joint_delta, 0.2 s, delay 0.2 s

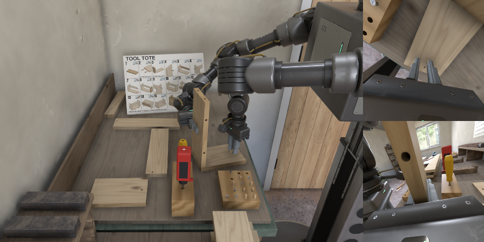R joints 60 24 -97 64 -7 66 -130, 512 -19 176, -32 95 1, 95 32 0, 18. L joints 82 -12 -118 93 -64 -9 48, 375 -52 66, 0 -1 -100, 54 -84 0, 20. Torso joints 833. Base. Camera 545 883 741, 3 -86 -51, -100 -5 1

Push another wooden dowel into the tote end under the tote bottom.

R501500497500501499496528 L497498497493501503496500 B500500500
